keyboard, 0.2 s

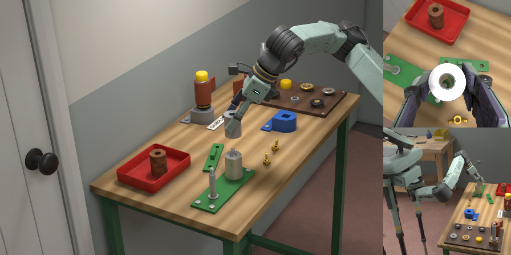R 56 721 1378, -54 84 7, 14 0 99, 43. Base. Camera 867, -3 47 88, 100 7 0

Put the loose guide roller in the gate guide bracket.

> a20 r18 s45 q5 x10
